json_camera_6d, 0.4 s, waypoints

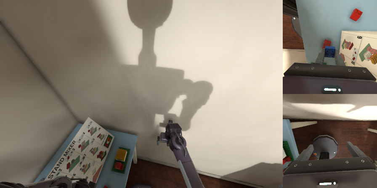R 177 351 689, 0 74 68, 99 7 -8, 110. L -254 550 533, 0 73 68, -97 -18 19, 30. Base. Camera 873, 0 -74 -68
{"right": {"position": [0.177, 0.351, 0.689], "rotation": [0.103, -0.673, 0.732, 0.995, 0.070, -0.076], "gripper": 0.110}, "left": {"position": [-0.254, 0.550, 0.533], "rotation": [-0.258, 0.657, -0.709, -0.966, -0.176, 0.188], "gripper": 0.030}, "base": [0.000, 0.000, 0.000]}

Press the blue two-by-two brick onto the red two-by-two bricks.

{"right": {"position": [0.177, 0.351, 0.689], "rotation": [0.103, -0.673, 0.732, 0.995, 0.070, -0.075], "gripper": 0.110}, "left": {"position": [-0.189, 0.479, 0.606], "rotation": [-0.257, 0.653, -0.713, -0.967, -0.174, 0.188], "gripper": 0.018}, "base": [0.000, 0.000, 0.000]}
